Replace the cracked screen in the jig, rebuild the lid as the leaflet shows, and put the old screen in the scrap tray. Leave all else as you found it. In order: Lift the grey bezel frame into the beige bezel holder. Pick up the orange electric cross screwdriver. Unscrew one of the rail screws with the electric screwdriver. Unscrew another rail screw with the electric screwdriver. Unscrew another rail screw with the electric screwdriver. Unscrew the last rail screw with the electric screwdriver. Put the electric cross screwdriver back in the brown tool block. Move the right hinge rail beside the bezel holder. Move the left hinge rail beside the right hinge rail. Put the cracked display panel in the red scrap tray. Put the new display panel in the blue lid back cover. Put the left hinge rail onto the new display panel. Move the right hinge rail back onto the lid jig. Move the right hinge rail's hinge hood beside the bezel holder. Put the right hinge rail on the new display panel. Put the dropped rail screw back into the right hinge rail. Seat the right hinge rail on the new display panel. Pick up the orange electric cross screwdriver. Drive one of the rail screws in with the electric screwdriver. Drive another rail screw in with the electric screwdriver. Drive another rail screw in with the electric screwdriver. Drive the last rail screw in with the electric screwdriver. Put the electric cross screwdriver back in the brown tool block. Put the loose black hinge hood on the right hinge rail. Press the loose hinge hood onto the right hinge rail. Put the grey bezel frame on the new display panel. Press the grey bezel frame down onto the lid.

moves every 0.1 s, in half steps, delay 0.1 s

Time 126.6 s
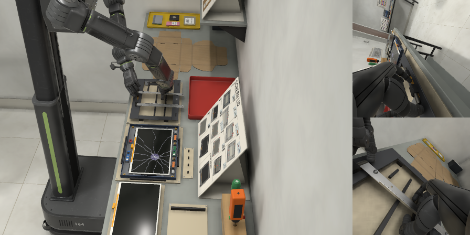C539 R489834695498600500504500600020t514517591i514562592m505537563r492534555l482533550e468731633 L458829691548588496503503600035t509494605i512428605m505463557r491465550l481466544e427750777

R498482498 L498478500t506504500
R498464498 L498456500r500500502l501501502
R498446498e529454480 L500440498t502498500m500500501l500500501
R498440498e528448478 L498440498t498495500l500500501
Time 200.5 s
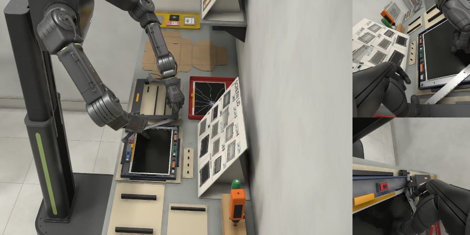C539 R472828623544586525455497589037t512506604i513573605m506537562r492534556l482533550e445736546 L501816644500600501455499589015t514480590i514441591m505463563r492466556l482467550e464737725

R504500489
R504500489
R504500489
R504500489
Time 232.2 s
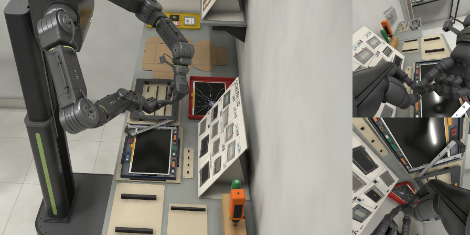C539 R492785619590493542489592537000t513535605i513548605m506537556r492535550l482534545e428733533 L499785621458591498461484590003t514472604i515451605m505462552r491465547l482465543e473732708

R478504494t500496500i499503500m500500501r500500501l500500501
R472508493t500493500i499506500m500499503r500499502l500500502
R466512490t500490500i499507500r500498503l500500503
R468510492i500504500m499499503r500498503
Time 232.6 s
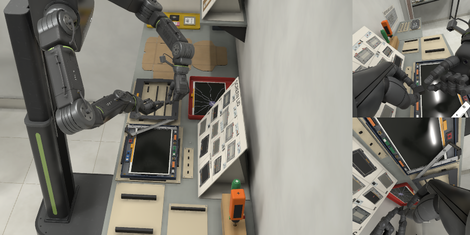C539 R489786617590494542489592537000t513531604i513551605m506537557r492534550l482534546e425733532 L499785621458591498461484590003t514472604i515451605m505462552r491465547l482465543e473731708

Rm499499503r500500502
R490502500m500500502r500500502l500500501
Rm500500502r500501503l501499502
Rm500501501 L498500502
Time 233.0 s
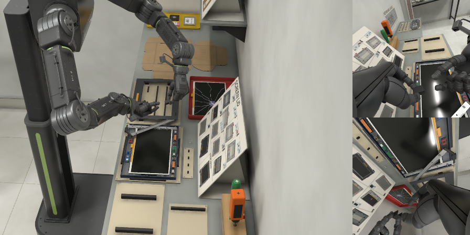C539 R485787616590493542489592537009t513523604i513555605m505535561r492533553l482534548e422733531 L499784621458591498461484590003t514472604i515451605m505462552r491465547l482465543e473731708

Rm500501501
R494498499m500501501 L495500505
R475500486 L491502526
R454504470500502502500t500499500i500501500 L484508554t503485494r500499499e491498551
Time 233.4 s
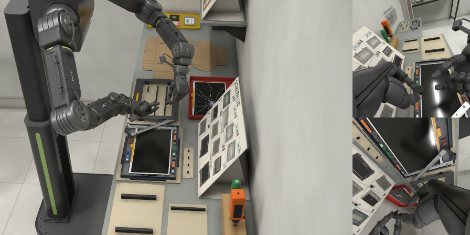C539 R484787615590494542489592537010t513523604i513555605m505537562r492533555l482533550e421733530 L498785622458591498461484590003t514472604i515451605m505462552r491465547l482465543e473732709

R434512464504504509500 L473516584498502500500
R426518465506506521500t500498500i500503500 L460526603496504503500
R433524480510508531500 L442542601491510506500
R450526493513512538500t500497500i500503500 L427558587487516507500
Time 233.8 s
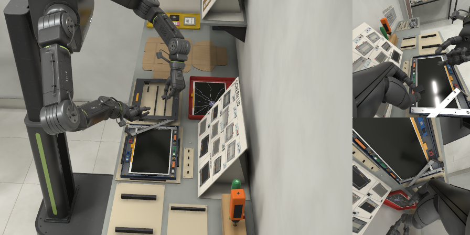C539 R475790610592499540483590540013t513522604i513557605m505537562r492533555l482533550e415730527 L494788635458591497462485591003t515472604i515451605m505462552r491464547l482465543e470732720

R464528505514512540500 L416570571483520507500
R474528511514514542500t500497500i500502500 L412576559483522509500
R478528514514512542500 L409580556481524510500
R479528516514512542500t500497500i500503500 L408580554481524510500
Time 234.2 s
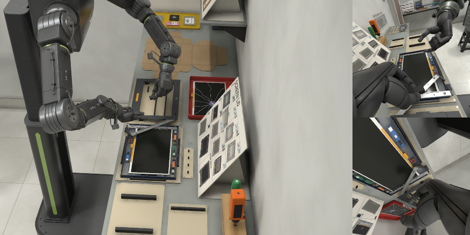C539 R469795610592518534466581549017t513519604i513560605m505537562r492533555l482533550e415728526 L480800647454588494473492596003t515472603i515451605m505462552r491464547l482465543e459738732

R481528516514512542500i499502500 L410580552481522510500
R481526516514514542500t500497500i499503500 L418580548483520509500
R481526518514514542500 L436578537487516507500
R483526517514512542500t500497500i500503500 L456576525491512504500e474528482
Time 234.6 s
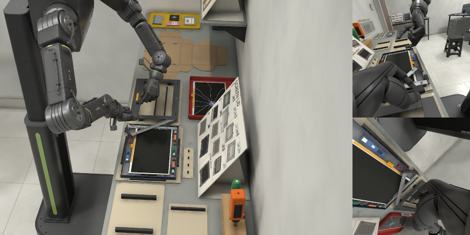C539 R465801613587541528451564559021t513516604i512563605m505537562r492533555l482533550e420729528 L464815656448585491487503599003t515472603i515451605m505462552r491464547l482465543e447745736

R483528516514512542500t500498500i500502500 L476570513e487526472
R485528515514512542500t500497500i500502500 L489564506e494524469
R483528516514512542500t500498500 L494550501
R483528516514512542500t500497500i500502500 L498534500
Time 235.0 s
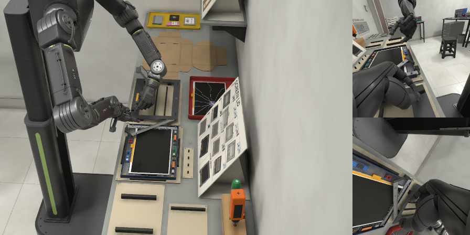C539 R462806615578557527443547567025t512513604i512565605m505537562r492533555l482533550e424729529 L461826657446584490490505599003t515472603i515451605m505462552r491464547l482465543e445749732

R483528516514512544500t500498500i500502500
R483528516514512544500t500498500i500503500 L498506500
R485528515514512542500t500498500
R485528515514512542500t500498500i500502500 Lt501486495i502517492
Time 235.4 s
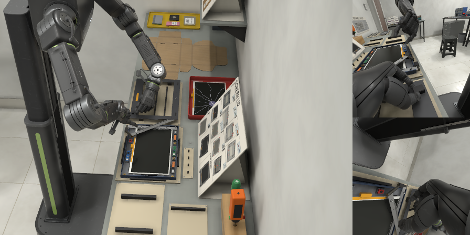C539 R459812617563572527438526574028t512511604i512568605m505537562r492533555l482533550e432728532 L461829657447584490489505599003t515472603i515451605m505462552r491464547l482465543e445751730

R485528515514512542500t500498500i500502500
R485526515514512540500t500498500i500502500
R488522512511510535500
R491518508507508527500
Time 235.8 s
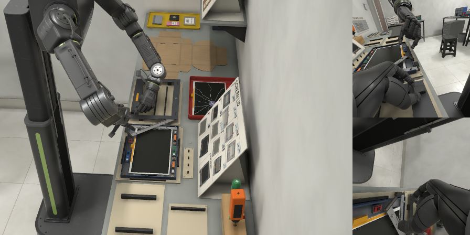C539 R456817620547583530440505580032t512509604i512570605m505537562r492533555l482533550e444726537 L461829657447584491489504599003t515472604i518451605m505462552r491464547l482465543e445751730

hold
R496504501501502508500
hold
hold
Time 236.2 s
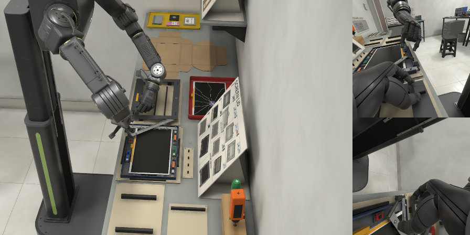C539 R455819620540587531443497582032t512508604i512570605m505537562r492533555l482533550e452724542 L461829657447584491489505599003t515472604i518451605m505462552r491464547l482465543e445751730

hold
R498500502
Lt501493498i498510496
Lt500501500i500501500
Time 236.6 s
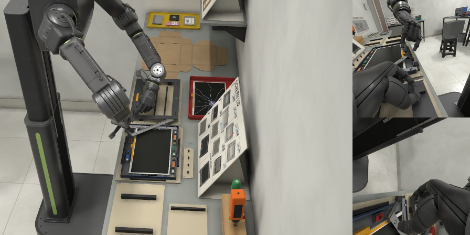C539 R455819620539587531443497582032t512508604i512570605m505537562r492533555l482533550e452723542 L461829657447584491489504599003t515472604i518451605m505462552r491464547l482465543e445751730

Li501499500
Lt500502500i502499500
Lt500502500i501498500
Lt499503500i500498500
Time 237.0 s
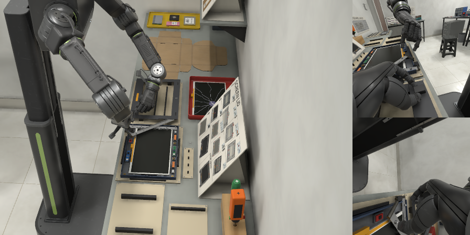C539 R455819621539587531442497582032t512508604i512570605m505537562r492533555l482533550e452724542 L461829657447584491489504599005t516473603i519448606m505462552r491464547l482465543e445751730

Lt498508501i498492500m500501504r500501503l500500502
Lt497510501i496493500m500502506l500501503
Lt496511501m500501507r500502506l500502505
Lt496510501i497498500m500500505r500501503l500501503
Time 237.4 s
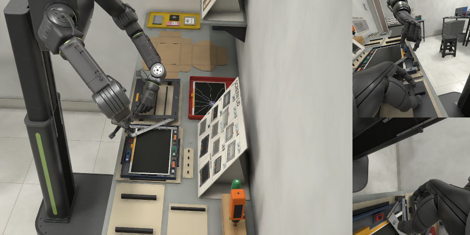C539 R455819620539587531443497582032t512508604i512570605m505537562r492533555l482533550e452724542 L461829657447584491489504599015t515480604i515441606m505464558r492465550l482466545e445751730

L498490502i497499500m500500504l500500503
L498470502t496506501r500500502l500500502
L500452498500498498500t497503500m500500502
L502442491501496496500t500497500l501500501
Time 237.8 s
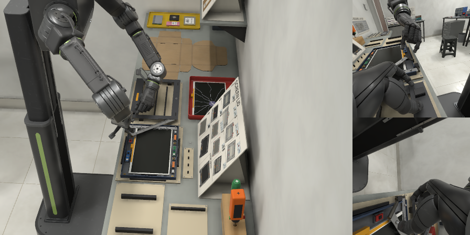C539 R455819621539587531443497582032t512508604i512570605m505537562r492533555l482533550e452724542 L461826657447584491489504599022t511487605i513440606m505464562r492466553l481467548e445750731

L508448480504490489500t502494500r500500502l501500501
L516464468509482482500t502494500
L520482457512476475500
L523492449513472471500
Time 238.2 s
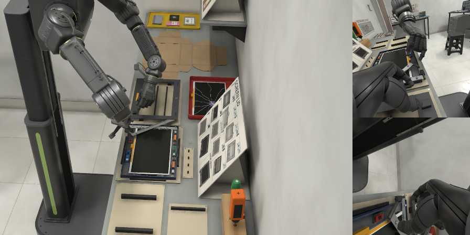C539 R455819621539587531442497582032t512508604i512570605m505537562r492533555l482533550e452723542 L463819654454588490483502598018t512482605i513440606m505464562r492466555l482467550e446746736

L524496445512470469500
L524498443512470469500
L524498443512470467500
L524500443512470467500
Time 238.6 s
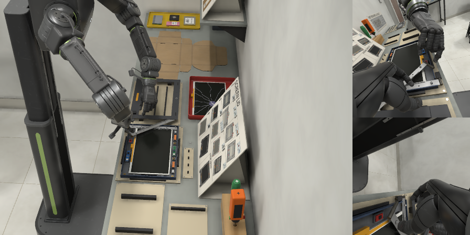C539 R455819621539587531443497582032t512508604i512570605m505537562r492533555l482533550e452724542 L469818643474596492464498593017t512481605i513440606m505464562r492466555l482467550e447748732

L526500444514470467500
L526500444514470469500
L523502451513472471500
L519502460510476476500
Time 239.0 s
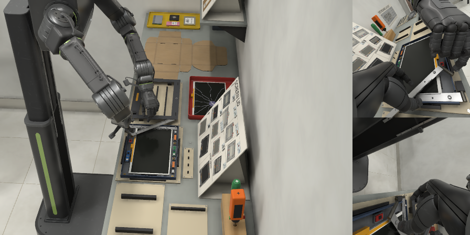C539 R455819621539587531443497582032t512508604i512570605m505537562r492533555l482533550e452724542 L474819635490599496451498587017t512481605i513440606m505464562r492466555l482467550e443754726

L512502475507484482500e481522465
L506500489504490489500e490510479
hold
hold
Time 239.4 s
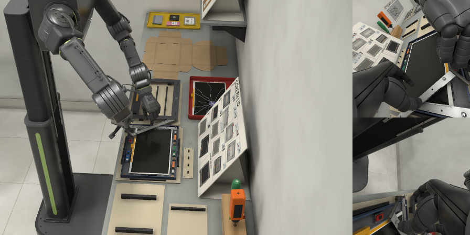C539 R455819620539587531442497582032t512508604i512570605m505537562r492533555l482533550e453723543 L476819631500600499442500582017t512481605i513440606m505464562r492466555l482467550e439758719

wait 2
Lt500501500i500499500
Lt500507501i500492501
Lt500517501i500481501
Lt500525499i500475498
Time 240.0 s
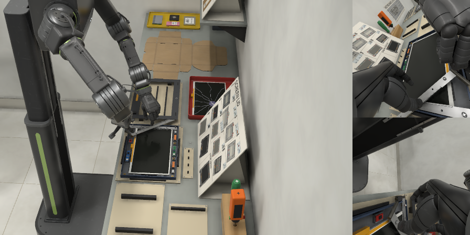C539 R455819620539587531442497582032t512508604i512570605m505537562r492533555l482533550e453723543 L476819631500600500442500582022t512485605i513436606m505463562r492466555l482467550e439758719

Lt500523498i500479497
hold
hold
hold
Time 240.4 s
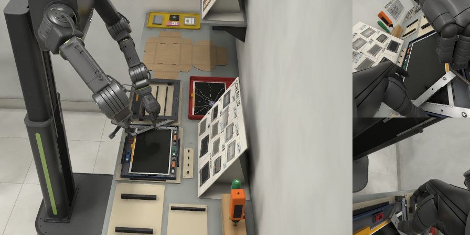C539 R455819620539587531443497582032t512508604i512570605m505537562r492533555l482533550e453723543 L476819631500600500442500582060t512510603i512411604m505463562r492466555l482467550e439758719

hold
R498510502495500497500 Lt500492500i500505502
R500522502491500494500 Lt500487496i500510499
R500532502488500490500 Lt500484489i500511496
R500532502488500490500 Lt500487488i500511490
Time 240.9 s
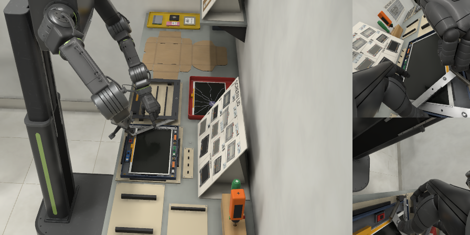C539 R455821621540587529442500582032t512508604i512570605m505537562r492533555l482533550e451725542 L476819631500600499442500582051t512503603i512416605m505463562r492466555l482467550e439758719

R500528500 Lt501489491i501511488
R500524500 L498500500t502488496i501511491
R500520500498500498500 Li501510495
R498518500t500504500i500497500 Li501509499
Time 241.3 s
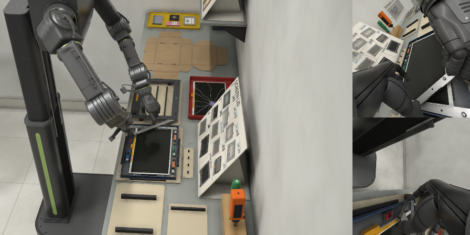C539 R456826620544586525442506582032t512508604i512570605m505537562r492533555l482533550e446731543 L476819631500600499442500582026t513487591i513432593m505463562r492466555l482467550e439758719

R496512503t500506500i500494500 Lt500498499i500502499
R495506505 Lt500495498i500504498m500500498r500500499l500500499
Rt500505500i500495500 Lt499500500i500502500m499500500r500500501l500500501
Rt500504500i500495500 Li500501500
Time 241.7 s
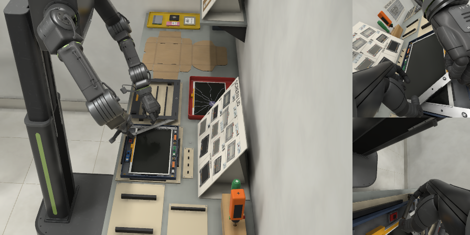C539 R456829621544586524442507581026t512513604i512566605m505537562r492533555l482533550e446733544 L476819631500600499442500582017t514480590i514439591m505463562r492466555l482467550e438758719

Rt501503500i501496500 Lt500499500i501505500m500500499r500500499l501500500
Rt501511498i502488498m500500498r500501498l500500499 Lt501500500i500500501m500500501r500499500
Rt502520496i503481496m500500497r500500497l500500498 Lt501496499i501504500m501500500r500500499l500500499
Rt502522494i503479494 Lt500501501i499498501m500500501r500500501l500500501
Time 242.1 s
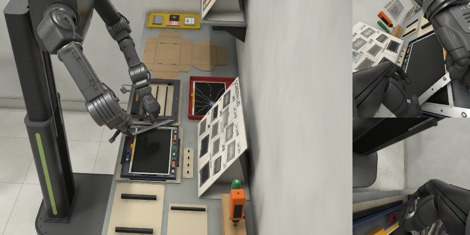C539 R456829621544586524442507581024t513514605i513564605m505537562r492534555l482533550e446733544 L476819631500600499442500582013t514479590i515443591m505464561r492466555l482467550e438758719

Rt501524494i502477494m500500497r500500498l501500498 Lt500501500l500500501
R494498499504500501500m500500497r500500498l501500498
R489498496509500504500r500500498 Li500499500
R486496492512500508500t502523494m500500497r500500498l500500498 Lt500501500
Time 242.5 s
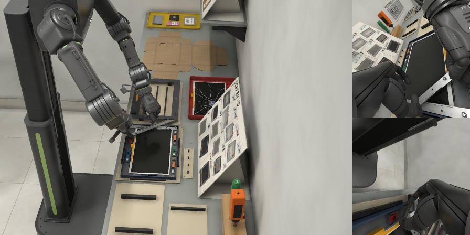C539 R455828621544586525442505582022t512515604i512563605m505537557r492534552l483533547e447732544 L476819631500600499442500582015t514480590i514441592m505464562r492466556l482467550e438758719

R486494488510500508500
R483494487m500500498r500500498l500500498
R479492486m500500498r499500498
R477488486
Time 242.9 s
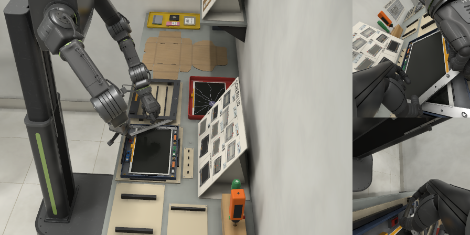C539 R453828619541586530442499582022t512515604i512563605m505537555r492534550l483533545e450729545 L476819631500600499442500582015t514480590i514441592m505464562r492466556l482467550e438758719

R477484488
R484478493m500501499r500501499l500501499
R489470496502500500500
R494466499
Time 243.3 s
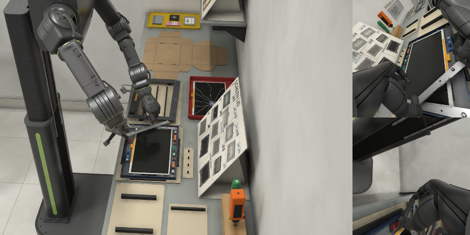C539 R450825617540587530442499582022t512515604i512563605m505537553r492534549l482533544e447728541 L476819631500600499442500582016t514480590i514441592m505464562r492466556l482467550e438758719

R494466499
R496476501500500500500
hold
hold
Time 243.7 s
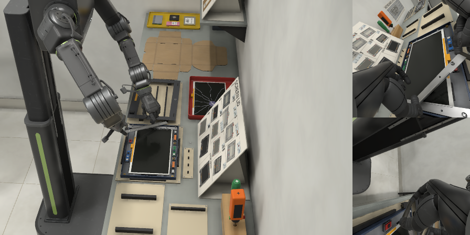C539 R449820616540586530442498582022t512515604i512563605m505538553r492534548l482534543e446725538 L476819631500600499442500582016t514480590i514441592m505464562r492466556l482467550e439758719

hold
L496514501
L496530501502502500500
L496544499
